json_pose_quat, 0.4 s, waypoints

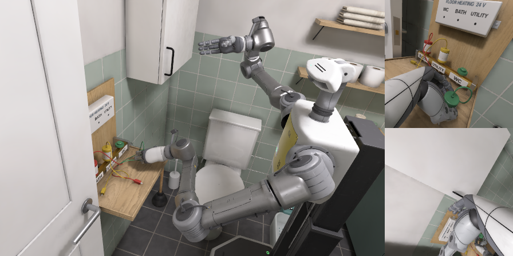R 492 -175 564, 55 84 -5, 78 -53 -34, 104, tips 9 -10 133, 25 112 135, 7 113 135, -11 113 131. L 708 -29 41, 60 -51 -61, -65 -76 0, 36, tips 14 -22 134, 26 -73 136, 7 -75 136, -11 -43 71. Base. Camera 340 829 790, 15 -84 -53, -96 -25 13
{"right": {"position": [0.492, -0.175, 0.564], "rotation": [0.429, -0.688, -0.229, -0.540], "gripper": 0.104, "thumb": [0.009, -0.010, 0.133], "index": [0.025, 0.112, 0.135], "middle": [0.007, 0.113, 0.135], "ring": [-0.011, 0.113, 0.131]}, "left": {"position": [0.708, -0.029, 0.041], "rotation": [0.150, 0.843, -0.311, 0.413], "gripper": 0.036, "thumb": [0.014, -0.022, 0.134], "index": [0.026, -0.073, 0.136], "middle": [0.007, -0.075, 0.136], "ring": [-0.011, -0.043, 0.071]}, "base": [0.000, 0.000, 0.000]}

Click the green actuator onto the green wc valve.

{"left": {"position": [0.708, -0.029, 0.052], "gripper": 0.018, "thumb": [0.017, -0.053, 0.126], "index": [0.023, -0.057, 0.131], "middle": [0.006, -0.058, 0.130], "ring": [-0.011, -0.043, 0.068]}}
